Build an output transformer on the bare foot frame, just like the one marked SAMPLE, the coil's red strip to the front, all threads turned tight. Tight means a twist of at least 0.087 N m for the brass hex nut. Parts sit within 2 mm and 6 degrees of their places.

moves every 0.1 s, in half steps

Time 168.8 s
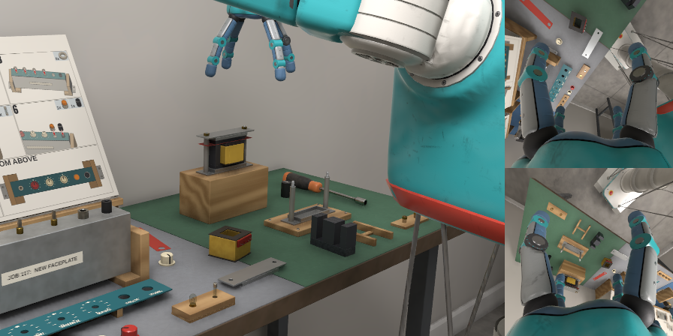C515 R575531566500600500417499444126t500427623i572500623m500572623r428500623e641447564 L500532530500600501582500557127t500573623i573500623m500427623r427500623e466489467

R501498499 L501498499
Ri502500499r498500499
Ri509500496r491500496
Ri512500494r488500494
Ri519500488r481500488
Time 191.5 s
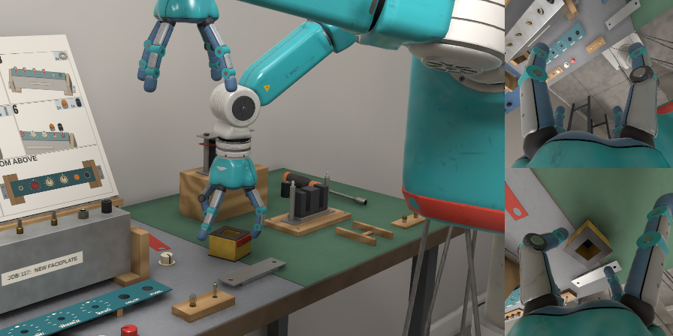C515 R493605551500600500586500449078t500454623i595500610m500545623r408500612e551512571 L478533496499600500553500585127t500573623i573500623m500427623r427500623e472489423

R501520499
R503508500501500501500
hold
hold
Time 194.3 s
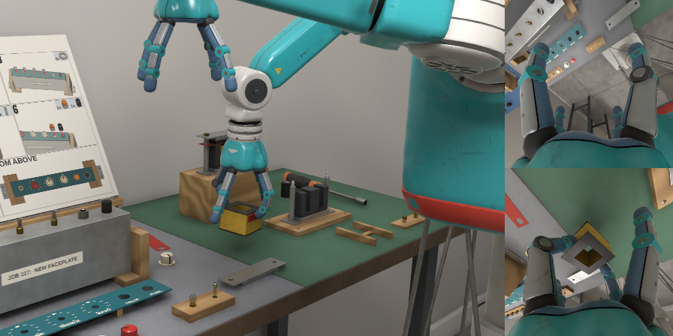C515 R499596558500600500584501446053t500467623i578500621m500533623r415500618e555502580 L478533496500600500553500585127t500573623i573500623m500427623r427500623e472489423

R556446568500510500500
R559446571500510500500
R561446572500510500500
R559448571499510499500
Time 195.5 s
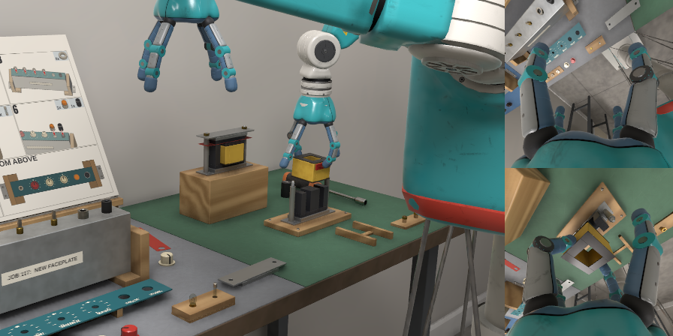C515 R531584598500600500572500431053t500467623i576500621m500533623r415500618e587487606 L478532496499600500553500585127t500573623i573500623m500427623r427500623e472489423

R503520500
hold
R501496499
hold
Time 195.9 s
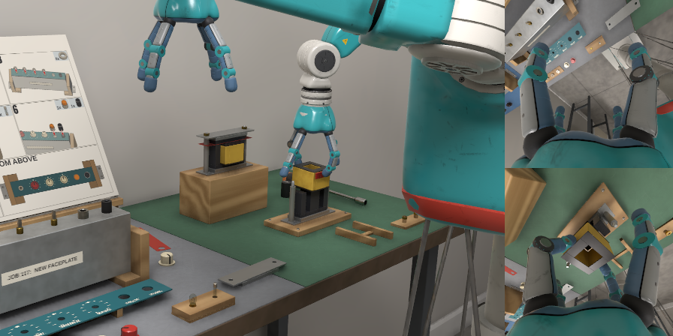C515 R531589599500600500572500431053t500467623i576500621m500533623r415500618e586489607 L478532496499600500553500585127t500573623i573500623m500427623r427500623e472489423

hold
hold
R501502499496500496500
R500510497493500493500
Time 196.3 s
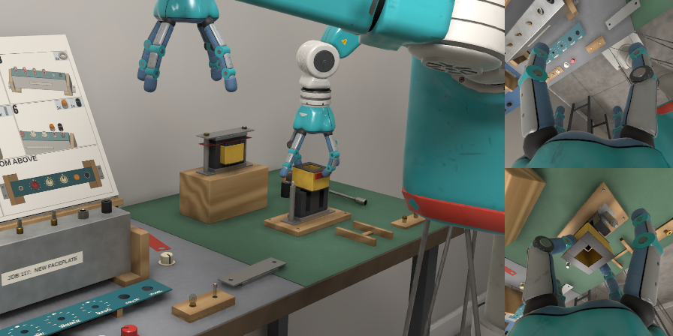C515 R531589599501600499572499430053t500467623i576500621m500533623r415500618e586490607 L478532496499600500553500585127t500573623i573500623m500427623r427500623e472489423

R500518497
R501524499
R501528499
R503528497t500516495i499500500m500475490
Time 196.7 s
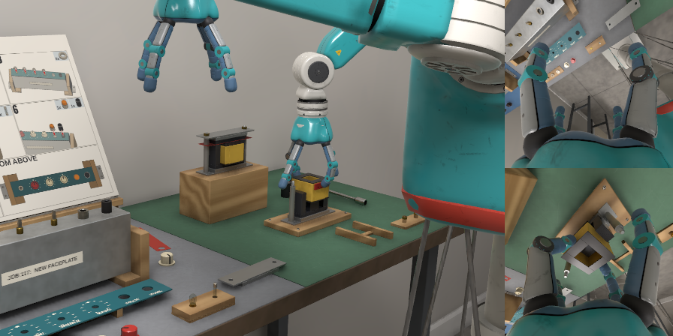C515 R531595599503600497572496431053t500467623i576500621m500533623r415500618e584495606 L478533496499600500553500585127t500573623i573500623m500427623r427500623e472489423

R503526497
R503522497
R501510499
hold
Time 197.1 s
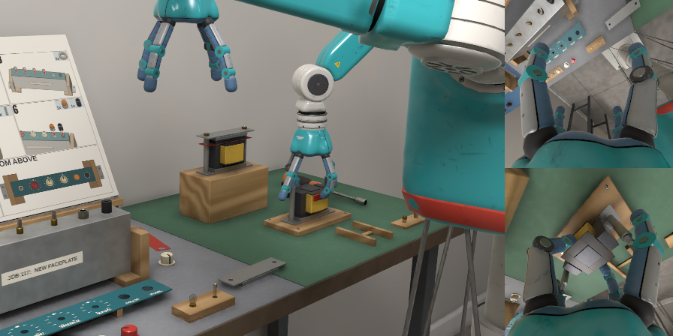C515 R531600599503600497572496431053t500467623i575500622m500533623r415500618e583498606 L478532496499600500553500585127t500573623i573500623m500427623r427500623e472489423

hold
hold
hold
hold
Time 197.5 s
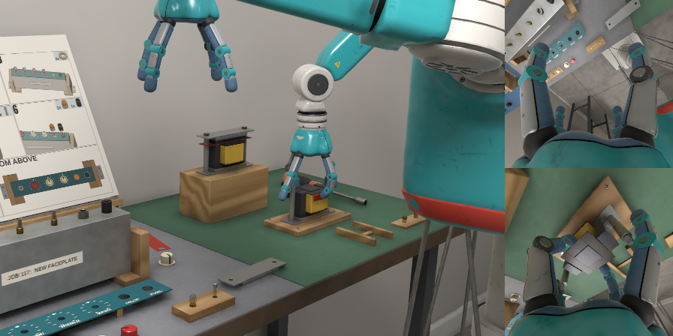C515 R531600599503600497572496431053t500467623i575500622m500533623r415500618e583498606 L478533496499600500553500585127t500573623i573500623m500427623r427500623e472489424

R501502499t500514496i502500500m500479492
Rt500502501i506500498m500492500r497500497
Rt500482504i514500492m500511504r496500497
Rt500467502i511500493m500531503r491500493
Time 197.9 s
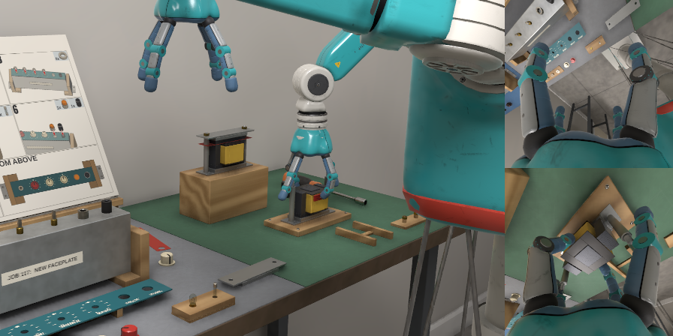C515 R531600599503600497572496431057t500463625i581500619m500533623r415500617e583498606 L478532495499600501553500585127t500573623i573500623m500427623r427500623e472489424

R501502499t500465498i511500493m500537500
R501500499500500500500i509500494m500528498
Rt500493498i507500495m500516497
R503496500t500497499i505500496r497500497
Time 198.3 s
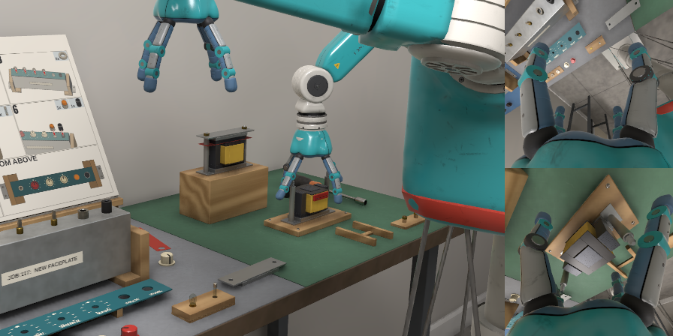C515 R531601599503600497572495431126t500429624i594500611m500569624r408500612e582498606 L478533496499600500553500585127t500573623i573500623m500427623r427500623e472489424

Rr497500497
R503488500
R501470499r498500498
R504456496r498500498
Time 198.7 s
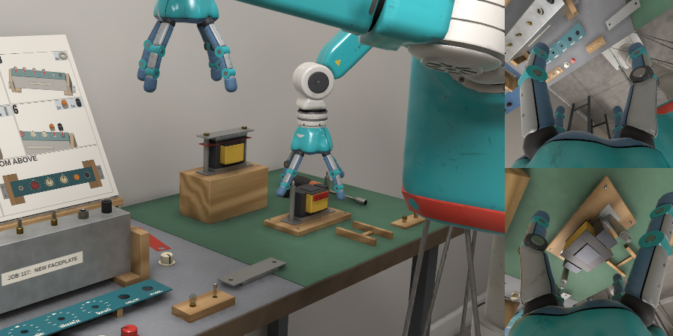C515 R531598599503600497572496431126t500427623i596500609m500573624r409500613e583496606 L478533496499600500553500585127t500573623i573500623m500427623r427500623e472489424

R510448490501500501500
R517448483503500503500t500503501m500497501r494500495
R524452476503500503500t500509503i499500501m500487504r495500496e523452500
R526462475503500503500t500505500i500500499m500495500r494500495e517458497
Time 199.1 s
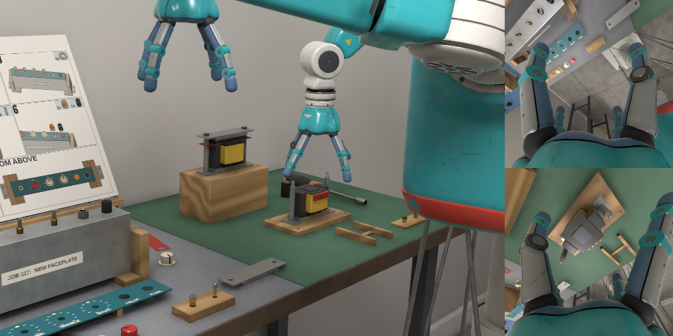C515 R534588595501600498572498431125t500431624i596500609m500569625r407500611e588487607 L478533496499600500553500585127t500573623i573500623m500427623r427500623e472489424

R523476480503500503500r497500497
R514486489m500502497
Rt500503501i501500499m500496501
R501496499t500500499i503500498m500501499
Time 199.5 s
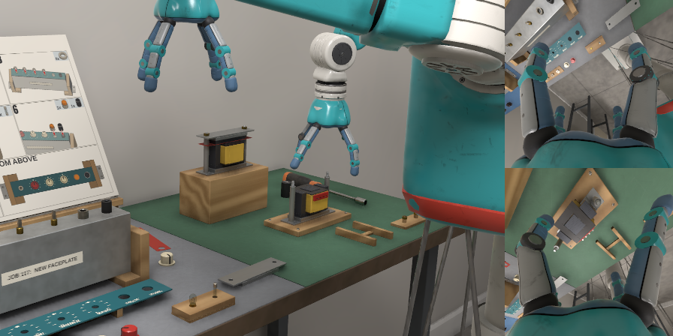C515 R537584593500600500572500431119t500433624i593500611m500566624r404500609e590483607 L478532496499600500553500585127t500573623i573500623m500427623r427500623e472489424

Ri502500498
Rt500498499i503500497
B501500503
R501498499 B503500513
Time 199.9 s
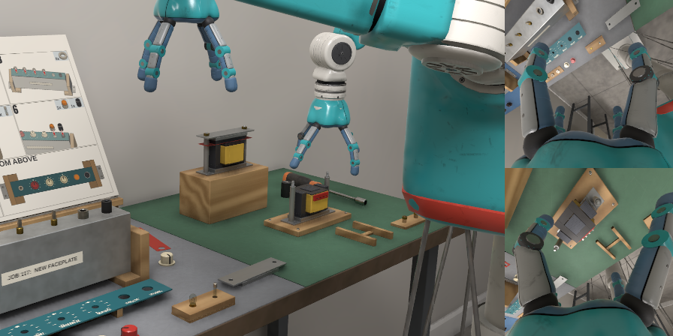C515 R537584593500600500572500431120t500433623i596500609m500567623r404500608e590483607 L478532496499600500553500585127t500573623i573500623m500427623r427500623e472489424

B505500528
R500498497 L500498497 B507501542
R499496496 B510502553
L500498497 B512504560
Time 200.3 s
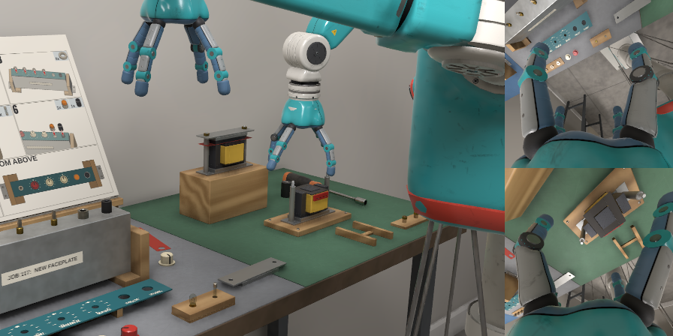C515 R522584588500600500580500440121t500433623i596500608m500567623r404500608e572483608 L474532484499600500542500591127t500573623i573500623m500427623r427500623e477489412

B513506565
R499498499 B514509564
B515511557
L500498500 B514514548
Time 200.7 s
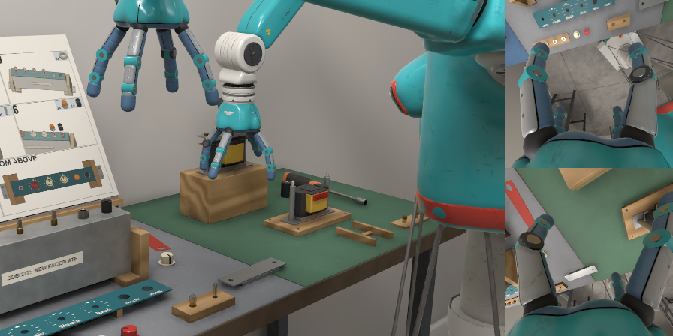C515 R491584572500600500592500461121t500433623i596500608m500567623r404500608e535483604 L471532460499600500519500598127t500573623i573500623m500427623r427500623e491489391

B513516542
B513519535
B512521523
R501498501 B509522511
